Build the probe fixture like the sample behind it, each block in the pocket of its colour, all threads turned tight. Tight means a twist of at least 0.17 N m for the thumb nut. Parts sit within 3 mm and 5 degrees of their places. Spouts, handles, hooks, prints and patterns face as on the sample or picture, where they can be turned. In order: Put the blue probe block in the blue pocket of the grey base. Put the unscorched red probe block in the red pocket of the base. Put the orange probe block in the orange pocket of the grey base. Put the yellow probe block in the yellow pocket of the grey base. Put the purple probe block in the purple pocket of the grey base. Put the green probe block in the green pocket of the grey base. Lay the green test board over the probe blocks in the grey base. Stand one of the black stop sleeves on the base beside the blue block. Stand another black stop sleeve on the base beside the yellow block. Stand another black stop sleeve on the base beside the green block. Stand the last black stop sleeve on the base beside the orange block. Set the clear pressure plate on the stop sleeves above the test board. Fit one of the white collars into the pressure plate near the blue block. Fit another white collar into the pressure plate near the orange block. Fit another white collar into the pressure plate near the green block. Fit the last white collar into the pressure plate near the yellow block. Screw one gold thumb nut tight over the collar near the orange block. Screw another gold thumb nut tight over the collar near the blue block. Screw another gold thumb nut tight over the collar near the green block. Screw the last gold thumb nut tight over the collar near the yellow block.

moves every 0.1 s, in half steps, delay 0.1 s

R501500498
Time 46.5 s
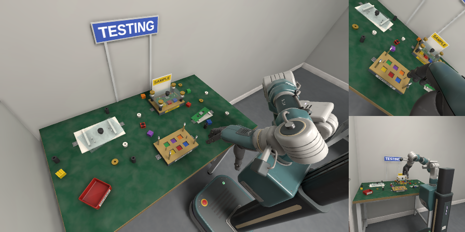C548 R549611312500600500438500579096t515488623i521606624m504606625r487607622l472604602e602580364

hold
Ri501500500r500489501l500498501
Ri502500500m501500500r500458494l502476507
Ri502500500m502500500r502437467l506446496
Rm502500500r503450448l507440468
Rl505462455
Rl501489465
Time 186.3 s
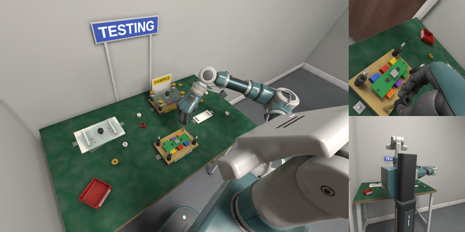C548 R529642369499600499434499425010t515533624i524557626m507559625r490543555l478542551e619601366

R499508497
R499508497
R499508497
R501508498
R501510498
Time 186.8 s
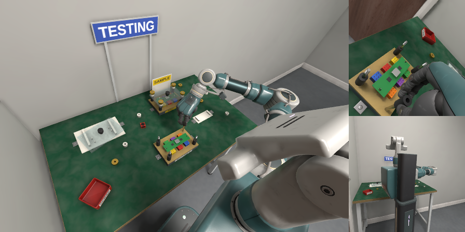C548 R529644369499600499434499425010t515533624i524557626m507559625r490543555l478542551e619601366

R499508497
hold
hold
hold
R499514497
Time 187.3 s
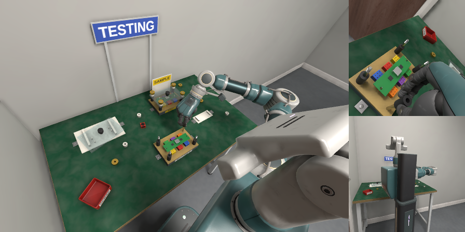C548 R529646369499600499434499425010t515533624i524557626m507559625r490543555l478542551e619601366

R499530497
R501544498
R501544498
R499538497
R499526497
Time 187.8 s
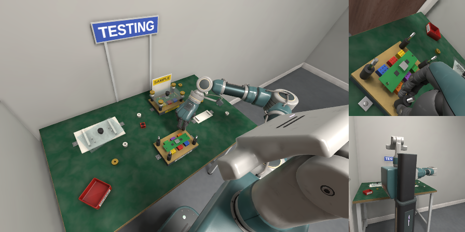C548 R529655369499600499434499425010t515533624i524557626m507559625r490543555l478542551e619602366

R499512497
R499504497
hold
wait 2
R499498497500498500500t500506499i500498499m499497499
Rt500501500i500499500m500499500
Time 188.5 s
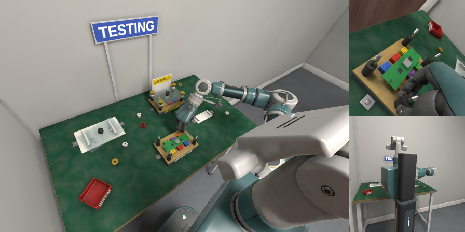C548 R529657369499600499434499425010t515533624i524557626m507559625r490543555l478542551e619603366

Rt500499500i500501500m500501500
Rt500499500i500502500m501502500
Rt500498500i500503500m500503500
R500492496t500498500i500503500m500503500
R502472497t500492500i500511500m500508500r500498504l500499503
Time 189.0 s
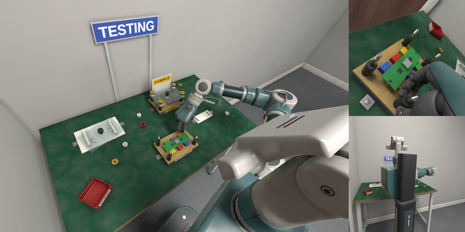C548 R529657369499600499435499424016t515530624i524560626m507562625r490543555l478542551e619603366

R501450498i500511500m500508500
R498434499r500498507l501498506
R490430497r500500504l501499504
R467442493r500500504l500500503
R439462491l500500502
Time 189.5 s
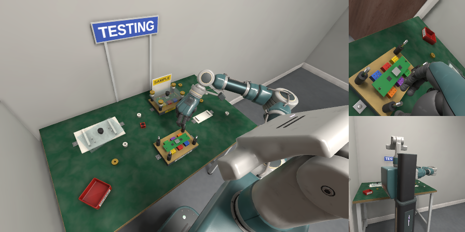C548 R527644369499600499435499424033t515523624i524571626m507570625r490541562l478539557e618602366

R410482489r500500502
R394492489r500500502
R389498486l501500501
R389504486r500499501
R389508486
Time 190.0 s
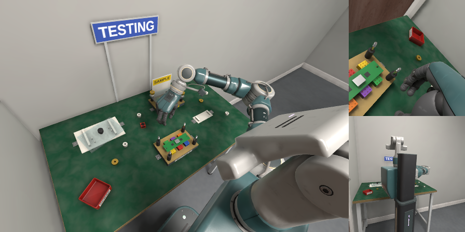C548 R504640367500600499435499424034t515523624i524571626m507571625r490541565l479539559e599602376

R389510486l500500501
R389510486
R389512486
R389512486
R389512486503502499500
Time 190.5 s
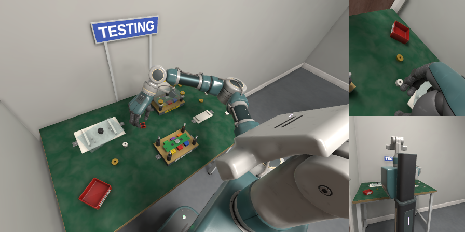C548 R475643364500600499435499424034t515523624i524571626m507571625r490540566l478539560e572604381

R389510486
R390512487
R390516487
R392522488e395470466
R399528487500500500500e397470458
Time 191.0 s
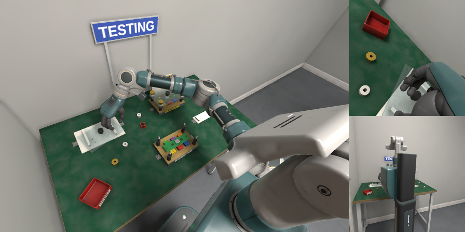C548 R447647361501600500434501425034t515523624i524571626m507571625r490540566l478539560e543605377

R413530492
R443540491
R472540496
R494526499
hold
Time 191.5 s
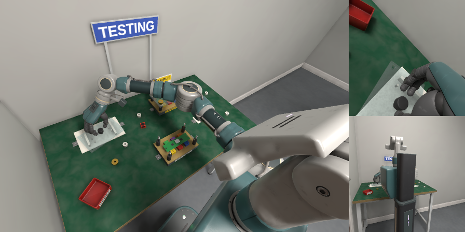C548 R431656360501600500434501425034t515523624i524571626m507571625r490540566l478539560e525604368

hold
hold
R501504498t500505500i500494500m500495500
R500510500
R500510500t500505500i500494500m500495500
R501504498t500504500i500493500m500495500
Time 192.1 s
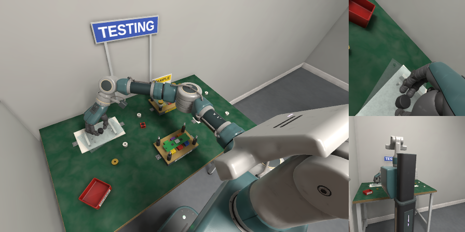C548 R431658360501600500434501425025t515527624i524566626m507566625r490540566l478539560e525606368

Rt500504500i500494500m500495500
Rt500504500i500493500m500495500
Rt500503499i499497499m500499499
Rt501509497i499496498m499497498r500500498l501500498
Rt501515495i498494497m499495497r500500497
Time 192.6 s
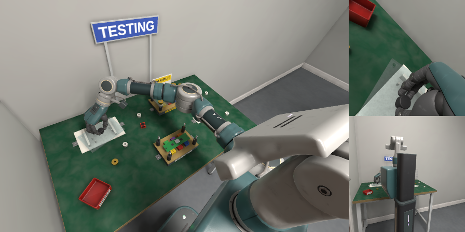C548 R431658360501600500434501425019t515528625i524561626m507562625r490540566l478539560e525606368

Rt501515496m499494498r500500497l501500497
Ri499492497r500500497
R502496497m500493498r500500497l501500498
R505480496500504500500r500500497l500500498
R512460495500506500500i498493498r500500497l500500498
R535442495500506500500
